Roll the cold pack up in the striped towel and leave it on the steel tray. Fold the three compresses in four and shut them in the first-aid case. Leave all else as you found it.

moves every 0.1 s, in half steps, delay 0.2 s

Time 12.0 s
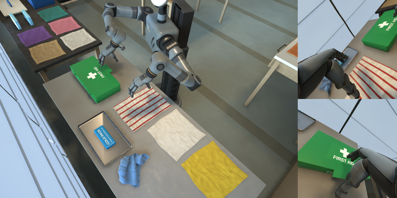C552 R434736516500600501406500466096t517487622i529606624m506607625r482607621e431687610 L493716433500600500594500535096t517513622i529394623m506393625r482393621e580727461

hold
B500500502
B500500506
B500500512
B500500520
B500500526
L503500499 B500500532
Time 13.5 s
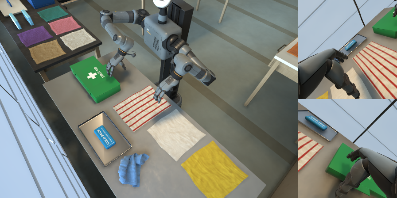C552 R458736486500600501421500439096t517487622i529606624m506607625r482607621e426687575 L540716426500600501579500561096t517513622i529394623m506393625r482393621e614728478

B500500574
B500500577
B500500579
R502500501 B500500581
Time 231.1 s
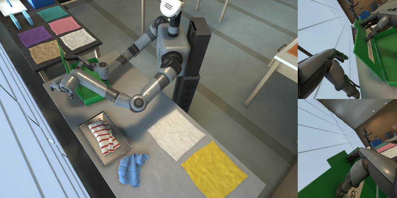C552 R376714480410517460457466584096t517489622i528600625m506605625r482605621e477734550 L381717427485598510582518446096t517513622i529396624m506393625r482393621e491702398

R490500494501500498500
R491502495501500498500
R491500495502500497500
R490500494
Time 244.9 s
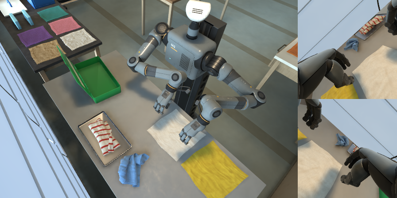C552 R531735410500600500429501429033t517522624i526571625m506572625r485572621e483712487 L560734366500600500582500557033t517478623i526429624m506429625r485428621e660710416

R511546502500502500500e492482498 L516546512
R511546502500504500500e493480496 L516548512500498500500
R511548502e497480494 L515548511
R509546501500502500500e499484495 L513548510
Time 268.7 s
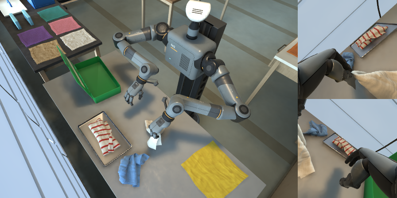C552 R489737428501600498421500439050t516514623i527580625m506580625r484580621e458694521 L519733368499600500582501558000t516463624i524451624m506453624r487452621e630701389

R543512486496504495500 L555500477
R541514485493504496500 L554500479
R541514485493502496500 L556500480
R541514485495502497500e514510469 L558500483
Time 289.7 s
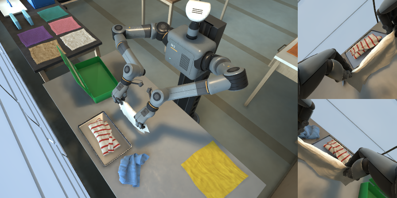C552 R467734417500600500425500434000t516539624i524550625m506549625r487548621e457682522 L498731379499600500581501559000t516463624i524451624m506453624r487452621e602648395

R524522470489500510500 L523522469494500506500e523510493
R528528477489500510500 L525526477493500508500e521506496
R526532483488500512500 L525530485494500510500e521510496
R525536494490500513500 L526532492494500510500e522514494
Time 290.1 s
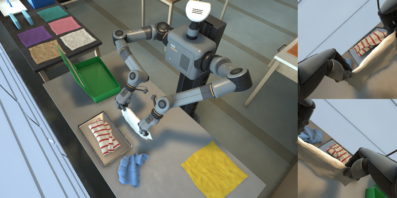C552 R472738410493600494426491434000t516539624i524550625m506549625r487548621e459686515 L503736372495600496581506558000t516463624i524451624m506453624r487452621e607649394

R526536499490500513500 L526536499493500508500e521518492
R525538505489500510500 L526538506493500508500e519520491
R525540512489500510500 L527538513495500509500e518522492
R525540517490500513500 L527538518494500510500e520520493
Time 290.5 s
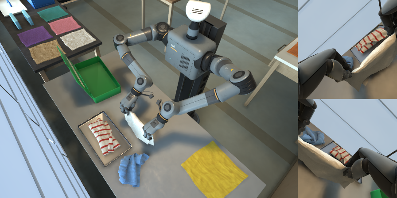C552 R477745409485598487427480435000t516539624i524550625m506549625r487548621e460692513 L507742371489599492581513558000t516463624i524451624m506453624r487452621e611653392

R527540521490500513500 L529540522494500510500e512516495
R528538523489500510500 L530540524495500509500e504508498
R527536525489500510500 L529538526493500508500e497504498
R527534525490500513500 L530538527493500508500e492502498
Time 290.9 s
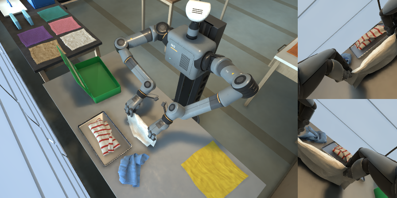C552 R483755413476595478429468437000t516539624i524550625m506549625r487548621e461698513 L514752375482597487579523557000t516463624i524451624m506453624r487452621e614656391

R528532523490500513500 L530536527495500509500e489500498
R531530523491500511500 L531532525495500509500e485498498
R531526523491500511500 L531530525495500509500e479498500
R530524524492500509500 L533526526496500507500e479498500
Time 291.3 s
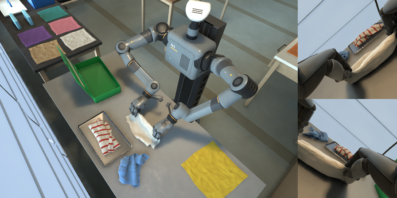C552 R488761418469591472432458440000t516539624i524550625m506549625r487548621e463704513 L520759380476596483578529556000t516463624i524451624m506453624r487452621e612657391

R527522525493500508500 L531522525497500505500e481498501
R528516523495500504500 L530520524498500503500e479498500
R527516521496500502500 L528518523496500502500e479498500
R524512519498500503500 L526516520e477498500
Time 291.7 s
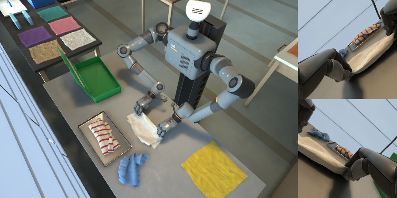C552 R495765423463587467435450442000t516539624i524549625m506549624r487548621e465709512 L527764386471594480576535555000t516463624i524451624m506453624r487452621e607656391

R522510518498500503500 L520512517499500502500e478498501
R517508515 L517508515e483498502
R513506510499500502500 L515506511e487498502
R508504507 L509504508e489500503
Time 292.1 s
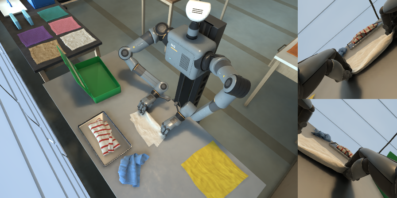C552 R500768427461585465436448443000t516539624i524549625m506549624r487548621e467712511 L532768390470593478575537554000t516463624i524451624m506453624r487452621e603656391

R504502505 L505502503
R503500502
hold
hold
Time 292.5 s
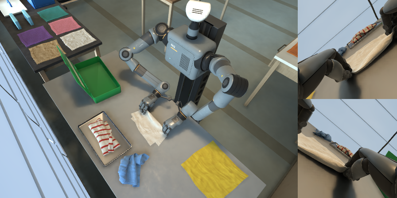C552 R501768428460585465437447443000t516539624i524549625m506549624r487548621e467713511 L534768391470593478575537554000t516463624i524451624m506453624r487452621e602656391

hold
R502498501 L503500502
R505498503 L507498504501500498500e517502498
R513494505 L511494504503500495500e532498500
R517492507 L516492505505500491500e540496503
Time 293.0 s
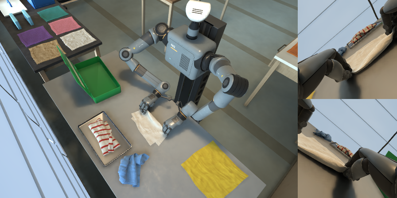C552 R502768428461585465437447443000t516539624i524549625m506549624r487548621e467713511 L534768392470593479576537554000t516463624i524451624m506453624r487452621e604656391

R518492508 L518492506505500491500t506465483e542494504
R517494510497500501500 L518494506507500492500m500510495e544498505
R517498510 L518496506507500492500e541500505
R518500508 L517498507507500492500e539500504
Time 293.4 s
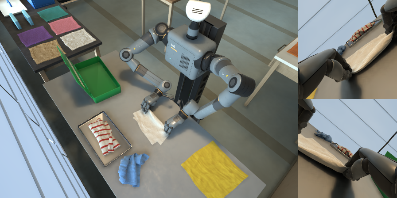C552 R505767430461585465437447443000t516539624i524549625m506549624r487548621e468714510 L538767393475595482577531555000t515462624i524451624m506452624r487452621e613655392

R517502507 L517500507505500491500e529500506
R517504507 L518502506504500493500e523498504
R517506507 L518502506504500493500e516496505
R515506506 L515502506506500494500
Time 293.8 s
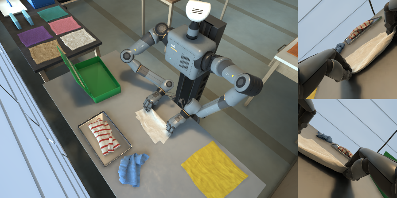C552 R509767432460584464437447444000t516539624i524549625m506549624r487548621e470717509 L542767394481597486579523557000t516462624i524451624m506452624r487452621e619655393

R511506504 L513504505503500495500
R508504502 L508502502502500497500
R503502502 L503502502
hold
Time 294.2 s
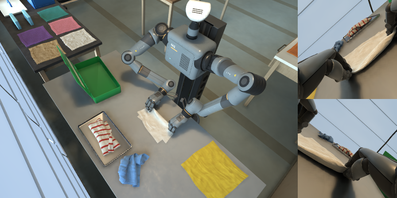C552 R512768433460584464437446444000t516539624i524549625m506549624r487548621e471718508 L545767395485598489580518557000t516462624i524451624m506452624r487452621e622654394

hold
hold
L500498500t505470486i499514493m500507496r500498500
Lt503488494i500499498m500494499r499489501
L501498498t501509499i502483501m500485501r498479501
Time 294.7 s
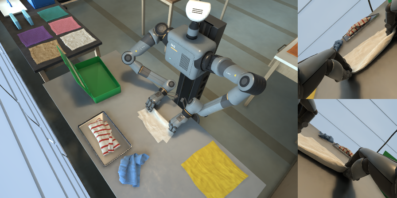C552 R512768433460585464437447444000t516539624i524549625m506549624r487548621e471718508 L545767396486598489580518557000t516462624i524451624m506452624r487452621e622654394

L501496498t501518500i502480501m500481501r498478500
Lt501522501i502478500m500484500
Lt500512501i501489500m500488500
L500498500
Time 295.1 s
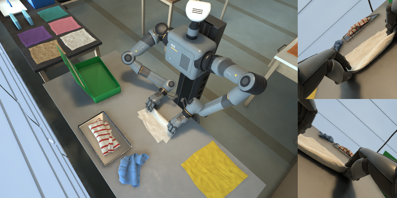C552 R512768433460585464437447444000t516539624i524549625m506549624r487548621e471718508 L545767395485598489580518557020t517472623i525434625m506436625r485431622e623654394

L500496500
L502494497501500498500t500499500i500501500
L506492494
L510486487502500497500e527490513
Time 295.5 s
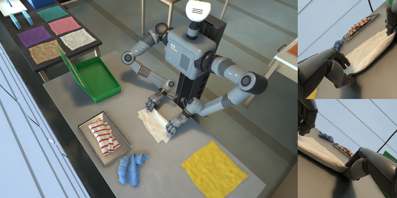C552 R512768433460585464437447444000t516539624i524549625m506549624r487548621e471718508 L545766395486598490580517558036t517480624i526427625m506427625r485427621e624654394

L514480480505500496500e530480520
L515472474505502496500e522464529
L517464468505500496500e508448537
L516460461506500494500e504446540
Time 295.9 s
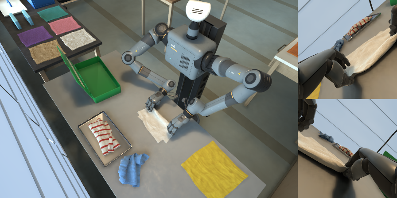C552 R512768433460584464437447444000t516539624i524549625m506549624r487548621e471718508 L548762391489599492581514558035t517479624i526427625m506427625r485427621e630649399

L514458460507500495500e512456539
R500496500 L513458459508500498500e523472536
R501492498 L511458458509500501500e532488533
R499484497503500499500 L509456457509500501500
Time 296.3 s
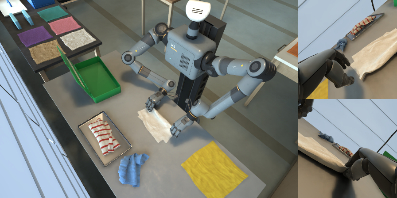C552 R512768433460585464437447444000t516539624i524549625m506549624r487548621e471718508 L552753383491600498581508558035t517479624i526427625m506427625r485427621e633640407

R498476496 L508456458509502501500
R496466495501500498500e492482498 L505456459509502501500
R494458494501500498500e490478497 L503456460511500502500
R492450493504500498500e489476498 L500456461511500502500
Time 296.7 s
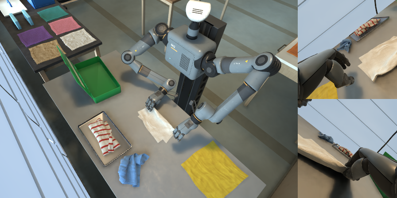C552 R512764432461585465436448443000t516539624i524549625m506549624r487548621e470716508 L554745375491600504581505558035t517479624i526427625m506427625r485427621e641641412

R492444490e488476500 L497456461509502501500
R489440491502500497500e487474502 L497462466507500500500
R488440493503500495500e486472504 L497470473504500500500
R485438494505500496500e489472503 L498480483503500502500
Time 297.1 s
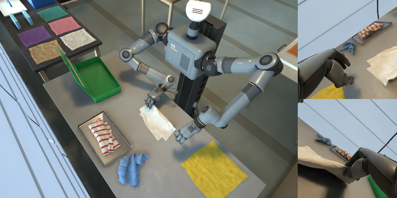C552 R510753431463587467436450442000t516539624i524549625m506549624r487548621e467710508 L554735366490599512581501558035t517479624i526427625m506427625r485427621e643643413

R483438493504500498500e490476506 L497486489502500501500
R482438492502502497500e487474506
R481438493502500497500e489472507
R478440494505500496500e487472511
